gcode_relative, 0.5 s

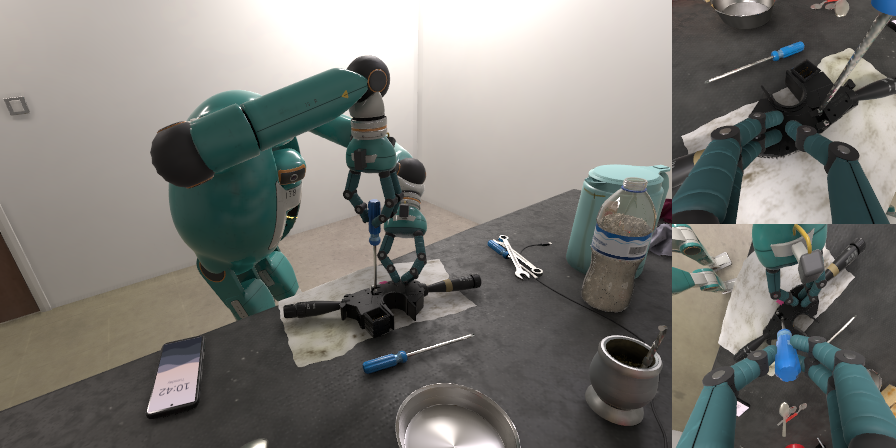R 449 -349 206, 0 -1 -100, 97 -25 1, 9, tips 0 -14 144, 12 14 146, -12 11 146. L 494 -314 57, 1 -72 -69, -100 -1 0, 2, tips 0 10 145, 12 -9 146, -12 -9 146. Camera 582 -973 493, -28 86 -42, 96 28 -8

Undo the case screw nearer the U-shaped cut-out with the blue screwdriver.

T1 G91 G1 X-0.8 Y-0.1 Z-0.8 A0.2 B0.3 C48.6 S0.0
T2 G91 G1 X-0.5 Y-0.6 Z-0.7 A0.0 B0.0 C0.0 S4.7
T2 M100 (middle) 0.0 0.1 1.1
